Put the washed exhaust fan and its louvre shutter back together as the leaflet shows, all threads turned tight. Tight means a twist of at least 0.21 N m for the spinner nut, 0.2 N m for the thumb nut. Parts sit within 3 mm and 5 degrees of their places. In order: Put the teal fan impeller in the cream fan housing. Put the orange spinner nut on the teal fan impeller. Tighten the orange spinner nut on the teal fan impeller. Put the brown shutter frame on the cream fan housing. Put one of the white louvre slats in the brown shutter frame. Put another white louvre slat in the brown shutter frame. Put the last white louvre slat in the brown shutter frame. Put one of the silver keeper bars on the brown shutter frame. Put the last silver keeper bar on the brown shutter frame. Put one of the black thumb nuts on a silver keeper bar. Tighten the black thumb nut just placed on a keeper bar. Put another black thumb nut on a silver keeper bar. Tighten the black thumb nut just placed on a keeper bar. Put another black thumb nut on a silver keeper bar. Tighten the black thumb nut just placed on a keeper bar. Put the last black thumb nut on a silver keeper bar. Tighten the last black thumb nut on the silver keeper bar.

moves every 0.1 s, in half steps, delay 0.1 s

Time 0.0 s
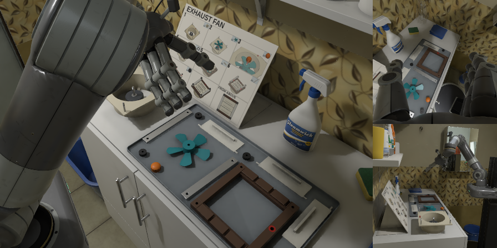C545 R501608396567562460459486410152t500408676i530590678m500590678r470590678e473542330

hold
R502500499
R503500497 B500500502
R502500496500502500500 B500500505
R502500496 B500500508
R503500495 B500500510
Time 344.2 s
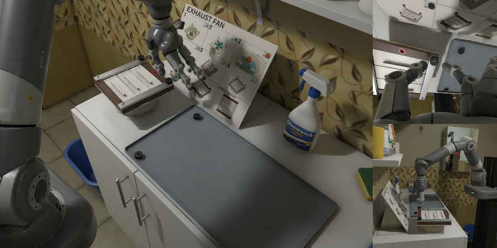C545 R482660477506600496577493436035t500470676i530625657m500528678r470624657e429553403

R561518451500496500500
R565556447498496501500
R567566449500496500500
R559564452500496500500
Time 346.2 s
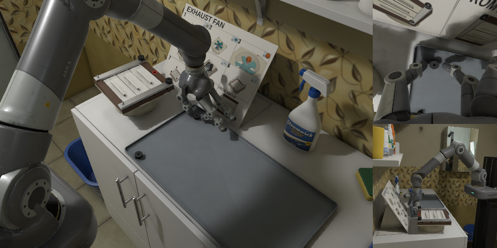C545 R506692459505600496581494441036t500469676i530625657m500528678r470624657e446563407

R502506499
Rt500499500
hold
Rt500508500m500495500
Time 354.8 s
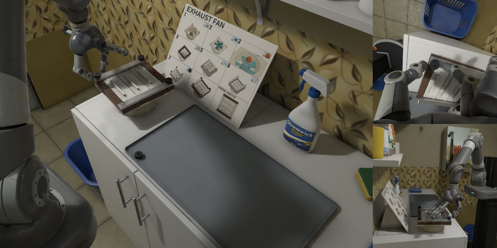C545 R417666487503600504557495582035t500470676i530624657m500528678r470625657e416548399

R503492500497458503500
R502496499500422500500
R502500499500402500500
R502500499500398500500
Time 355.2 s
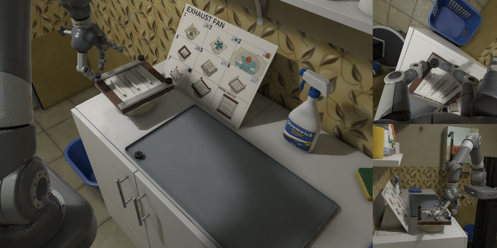C545 R417665487501600503518497598035t500470676i530624657m500528678r470625657e421548399

R502500499500400500500
R500500500498402501500
R500500500498400501500
R501500502500400500500
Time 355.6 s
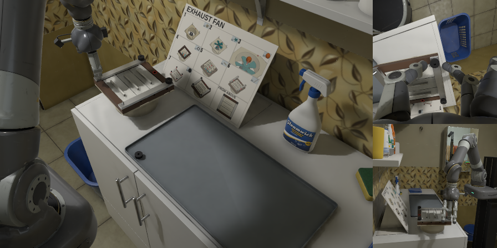C545 R417665487498600502444497583035t500470676i530624657m500528678r470625657e429549399

R500500500500400500500
R500500500500400500500
R501500502500400500500
R501500502498400501500
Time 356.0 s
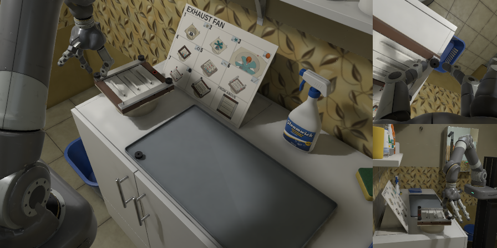C545 R417665487497600501402497519035t500470676i530624657m500528678r470625657e435552401

R500500500498400501500
R500502500500402500500
R500500500501404502500
R500504500500424500500
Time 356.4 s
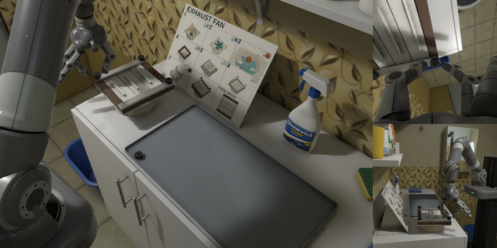C545 R417665488497600498416497446035t500470676i530624657m500528678r470625657e440555402

R500510500500452500500t500503500m500496500
R498510501500472500500t500510500m500495500
R500508500500484500500t500505500m500495500
R499504498500492500500t500505500m500495500
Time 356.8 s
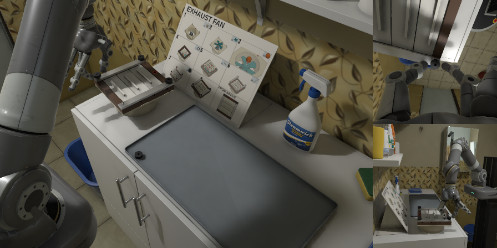C545 R417667488498600497440497420027t500474676i530624657m500525678r470625657e442557403

R499502498500502500500t500504500m500495500
R500500500500540500500t500501500m500499500
R502500499500582500500t500503499i500498501m500495498r500498502
R502500499500600500500t500505498i500493506m500491496r500494506
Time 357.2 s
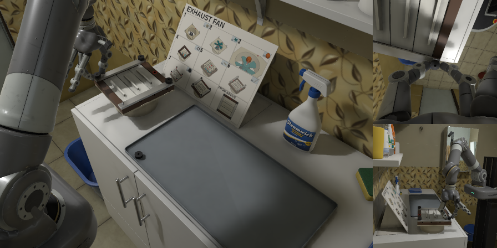C545 R417668488498600497426496433023t500477676i530624657m500523679r470625657e440556403

R502500499500602500500i500493506r500493506
R500500500500602500500t500506498i500492506m500491497r500492506
R500498500500602500500i500492506r500492506
R500498500500602500500i500492506r500492506e465484492
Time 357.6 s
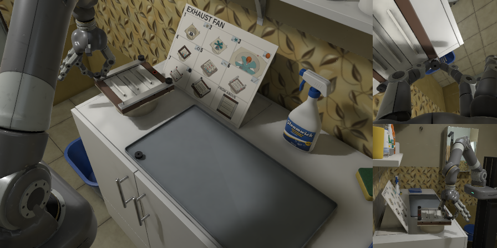C545 R417668487497600500400497505021t500477676i530616664m500521678r470617664e435553401

R499498498500604500500i500492505r500492505
R499498498500602500500i500492505r500492505
R500498500500602500500i500492505r500492505
R500498500500602500500i500492505r500492505
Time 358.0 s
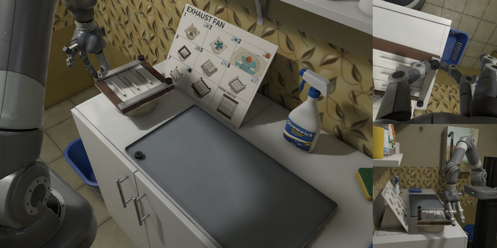C545 R417668487497600502427497568021t500477676i530607670m500521678r470608669e429550400

R499498498500602500500i500492505r500492505
R500498500500602497500
R498498501500602497500
R498498501500602500500
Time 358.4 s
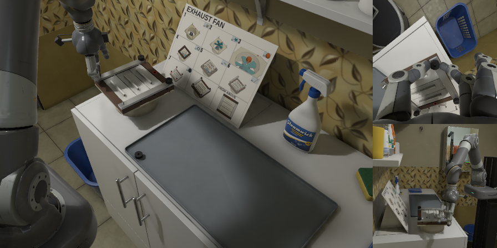C545 R417668487501600503507497600021t500477676i530598675m500521678r470599675e419549400

R500498500500602500500i500500499m500492498r500500499
R500500500500602500500
R498500501502602499500
R498498501502604499500i500497501r500496501
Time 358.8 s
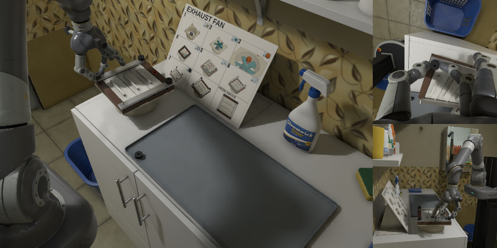C545 R417668487502600502576497565021t500477676i530597675m500521678r470598675e412549400

R501498502500602500500
R501500502500602500500
R501500502499602498500
R501498502499602498500
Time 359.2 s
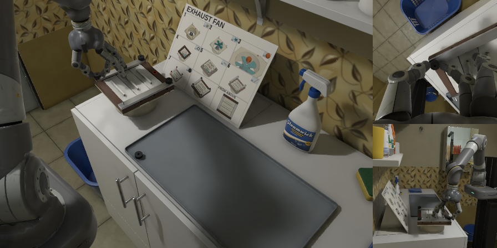C545 R417668487503600499600497492021t500477676i530595676m500521678r470594676e405552402

R501498502500602500500
R501498502502602499500
R501500502500602497500
R501500502499602498500
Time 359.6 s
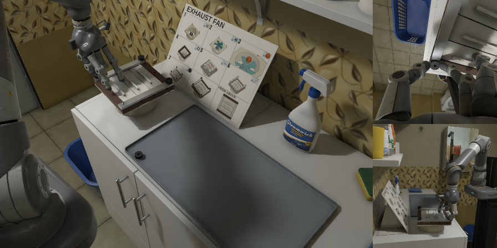C545 R417668487502600497572497430021t500477676i530595676m500521678r470594676e400554403

R503498500500604500500
R503498500500602500500
R502500499500598500500
R502500499500564500500
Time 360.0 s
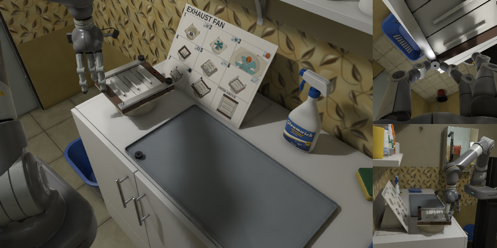C545 R417668488499600496492496400021t500477676i530595676m500522678r470594676e392558404

hold
R502498499499502498500
hold
hold
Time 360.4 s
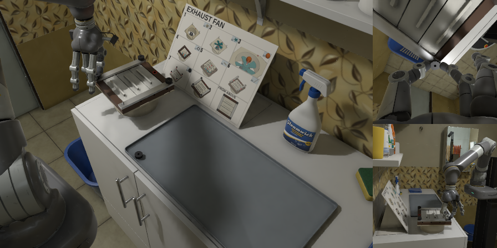C545 R417668488499600496473496404021t500477676i530595676m500522678r470594676e391558404

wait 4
R502498499
hold
hold
R502496499t500503499m500495498
R502494499t500501500m500499500
R502492499t500499500m500501500
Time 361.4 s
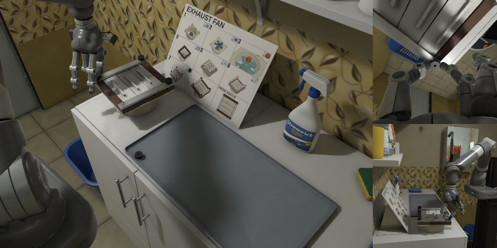C545 R417667488499600496473496404022t500477676i530595676m500522679r470594676e391558404

R502488499503498500500t500497500m500503500
R499490498501488502500t500496500m500504500
R499492498500472500500t500494500i500507497m500506500r500507497
R500496500500440500500t500495500i500518490r500515492
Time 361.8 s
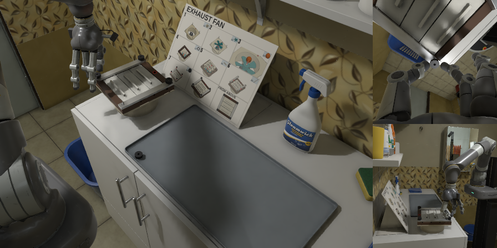C545 R417665487499600497483496401029t500473676i530596676m500526679r470595676e392556403

R500498500500412500500i500520489r500522488
R499500498500398500500i500518488m500500499r500519488
R499500498500396500500i500514490r500515489
R500500500500396500500i500509492r500509492
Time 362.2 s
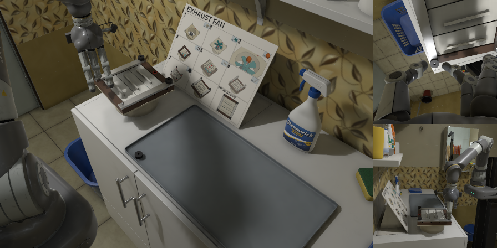C545 R417665487502600497554496416034t500470676i530618663m500528678r470618663e398553402

R500498500500396500500i500506495r500506495
R499498498500396500500i500503497r500504497
R499500498501396502500i500502498
R502500499500396503500
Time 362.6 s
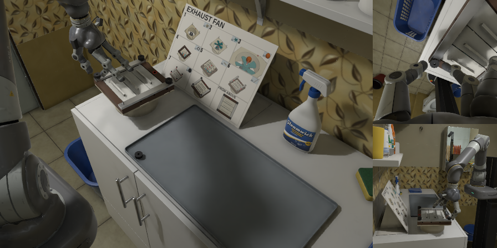C545 R417665487504600500598497481034t500470676i530624658m500528678r470625657e405550400

R502500499500396500500
R500498500500398500500
R499498498500398500500
R502500499500396500500
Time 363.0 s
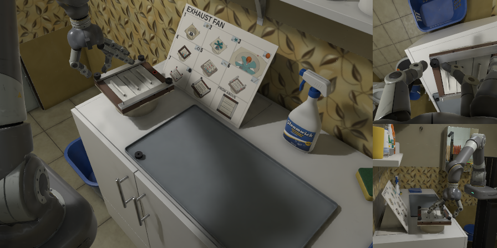C545 R417665487503600502587496549034t500470676i530624657m500528678r470625657e410549400

R502500499500396500500
R502498499500396500500
R502498499500396500500
R502500499498396501500
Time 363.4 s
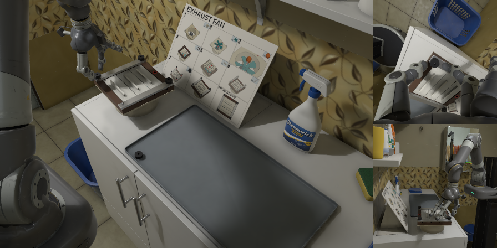C545 R417665487501600504525496597034t500470676i530624657m500528678r470625657e418548398

R500500500498396501500
R501500502500400500500
R500500500500402500500
R502500499500402500500
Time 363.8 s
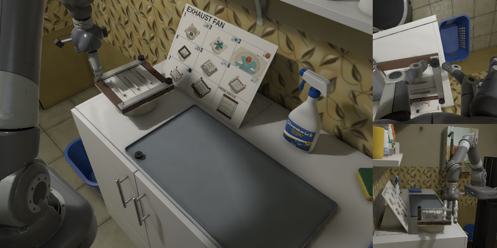C545 R417665487498600503441497581034t500470676i530624657m500528678r470625657e427549399

R503500500500400500500
R501500502500400500500
R500500500498402501500
R500500500498402501500
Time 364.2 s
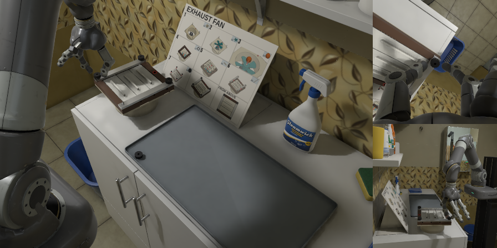C545 R417665487497600501401496516034t500470676i530624657m500528678r470625657e434551400

R500500500500402500500
R500500500500400500500
R500502500500398500500
R500504503500414500500
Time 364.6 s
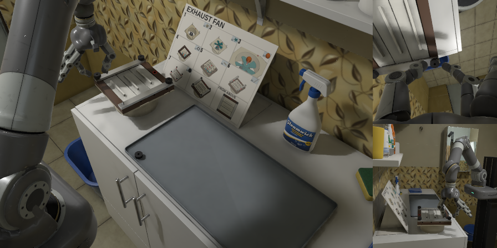C545 R417665487497600498418496443034t500470676i530624657m500528678r470625657e440554401

R498508501500442500500t500501500
R499510498500466500500t500505500m500492500
R500508500500480500500m500490500
R502506499500490500500t500505500m500496500
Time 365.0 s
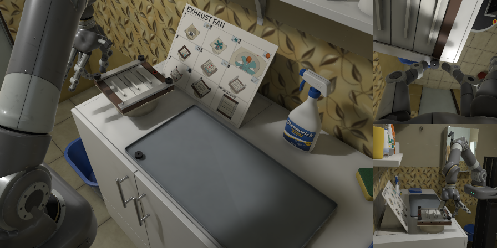C545 R417667487498600497441496419026t500473676i530624657m500522678r470625657e441556403

Rt500505500m500496500
R500500500500528500500t500505500m500501500
R500500500500572500500t500502499i500499501m500495499r500499501
R500500500500596500500t500504498i500495504m500491497r500496504
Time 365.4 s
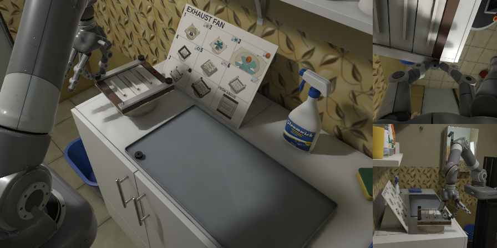C545 R417667487497600498423496436022t500476676i530624657m500522678r470625657e440555402

R502500499500602500500t500504498i500493506m500489497r500491508
R502500499500604500500t500505498i500492506r500491507
R502500499500602500500i500492506m500490497r500492506
R502498499500602500500i500492506r500492506
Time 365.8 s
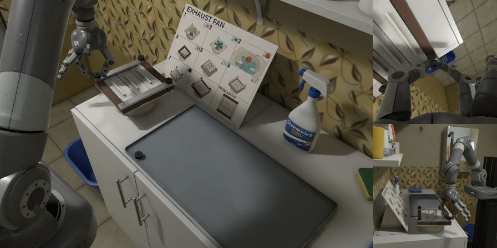C545 R417667487496600500401496510021t500477675i530616663m500521678r470615665e435552401

R502498499500602500500i500492505r500492505
R502500499500602500500i500492505r500492505
R502500499500602500500i500492505r500493505
R502498499500602500500i500492504r500492505
